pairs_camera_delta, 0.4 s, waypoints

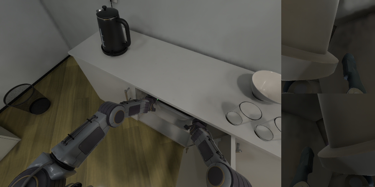R 385 135 713, 50 -38 78, -76 -62 19, 52. L 109 -5 800, 41 -43 81, -91 -22 34, 52. Base. Camera 1219, 0 -53 -85

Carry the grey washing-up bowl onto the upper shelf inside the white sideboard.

R: position x=-49 y=+42 z=-60 rotation rx=+5.2 ry=+3.4 rz=-2.2 | L: position x=-40 y=+46 z=-64 rotation rx=+6.2 ry=+2.1 rz=-1.2 | base forward=+0 left=+0 turn_left=+0.0
